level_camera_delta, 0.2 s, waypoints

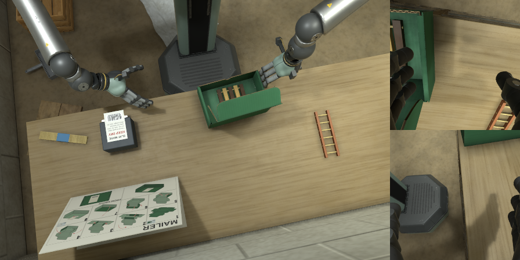R -193 1034 376, 75 65 15, 19 0 -98, 126, tips 0 -75 145, 23 74 147, 0 74 147, -23 74 147. L 314 1016 409, -1 100 1, 97 1 26, 99, tips 0 59 146, 23 -55 147, 0 -57 147, -23 -56 147. Base. Camera 2009, 0 98 20, 100 0 0

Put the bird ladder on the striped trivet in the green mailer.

R500500500500500500499t500501500i500499501m500500500r500500500 L555506481500502500497t500498499i500501500m500501500r500502500 B500500500
